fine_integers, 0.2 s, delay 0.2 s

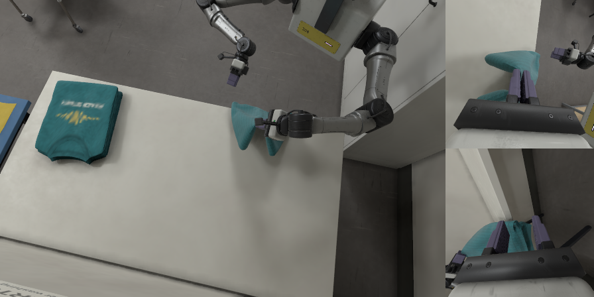R 459 -200 10, 83 20 -53, -51 -14 -85, 45. L 655 64 232, 6 -65 -76, -88 -39 26, 5. Base. Camera 1088 184 1138, -29 -18 -94, -61 79 3
45914,-20019,954,-17674,13638,-7841,4460,65481,6410,23231,21659,-12726,5412,453,0,0,0

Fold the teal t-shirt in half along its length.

45934,-20023,961,-17673,13639,-7843,4460,65382,6388,23442,21643,-12731,5398,662,13,-2,-5
